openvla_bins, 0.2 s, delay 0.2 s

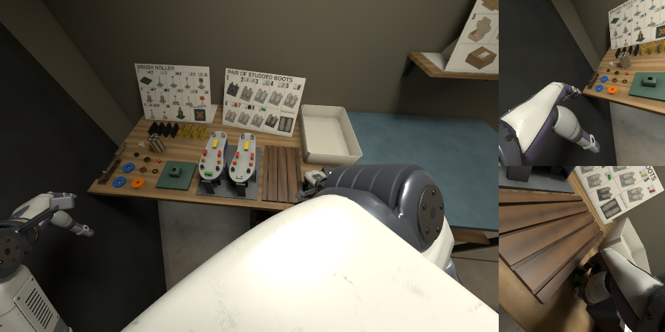R 267 100 746, 17 55 82, -18 -80 57, 14, tips 15 27 125, 15 67 126, 6 44 74, -10 40 67, -22 39 60. L -437 125 425, -5 41 91, 69 67 -27, 96, tips 15 12 123, 21 -106 124, 4 -106 125, -13 -107 122, -28 -104 102. Base. Head -40 54. Camera 671, 0 -58 -81

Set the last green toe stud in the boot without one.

128 128 128 128 128 128 0 128 131 127 129 124 128 128 128 128 128 128 128 128 128 128 128 128 128 128 128 128 255 128 128 128 128 128 128 128 128 128 128 128 128 128 128 128 128 128 128 128 128
